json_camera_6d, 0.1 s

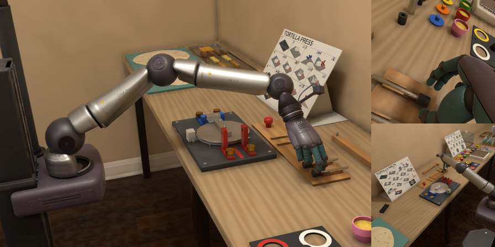R 361 111 1304, 27 87 42, 23 36 -90, 38, tips 15 21 124, 24 73 125, 6 73 125, -10 40 66, -22 39 60. Base. Camera 682, -7 -92 -39
{"arm": {"position": [0.361, 0.111, 1.304], "rotation": [0.935, -0.337, 0.105, 0.233, 0.364, -0.902], "gripper": 0.038, "thumb": [0.015, 0.021, 0.124], "index": [0.024, 0.073, 0.125], "middle": [0.006, 0.073, 0.125], "ring": [-0.010, 0.040, 0.066], "little": [-0.022, 0.039, 0.060]}, "base": [0.000, 0.000, 0.000]}

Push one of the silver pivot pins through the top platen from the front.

{"arm": {"position": [0.367, 0.134, 1.314], "rotation": [0.938, -0.332, 0.099, 0.226, 0.368, -0.902], "gripper": 0.038, "thumb": [0.015, 0.020, 0.124], "index": [0.024, 0.073, 0.125], "middle": [0.006, 0.073, 0.125], "ring": [-0.010, 0.040, 0.066], "little": [-0.021, 0.039, 0.060]}, "base": [0.000, 0.000, 0.000]}
